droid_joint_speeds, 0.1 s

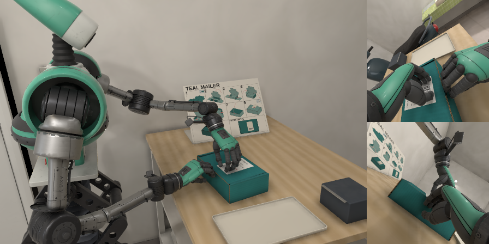R joints -16 22 -27 113 93 13 -83, 435 -59 50, 73 25 -64, 60 22 77, 14, tips 15 32 125, 21 62 126, 4 61 126, -13 61 122, -28 64 109. L joints 59 17 -65 79 69 -61 -22, 500 -76 87, -1 -1 -100, -30 95 -1, 27, tips 12 -27 124, 21 -69 125, 4 -69 125, -12 -70 121, -28 -72 109. Torso joints 317. Base. Camera 117 -972 624, 24 91 -35, 96 -28 -5

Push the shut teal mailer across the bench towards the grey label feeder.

[0.00, 0.00, 0.00, 0.00, 0.00, 0.00, 0.00, 0.85, 0.000, 0.000, 0.000, 0.000, 0.000, 0.000, 0.000, 0.000, 0.000, 0.000, 0.000, 0.000, 0.000, 0.000, 0.000, 0.00, 0.00, 0.00, 0.00, 0.00, 0.00, 0.00, 0.70, 0.000, 0.000, 0.000, 0.000, 0.000, 0.000, 0.000, 0.000, 0.000, 0.000, 0.000, 0.000, 0.000, 0.000, 0.000, 0.000, 0.000, 0.000, 0.00]
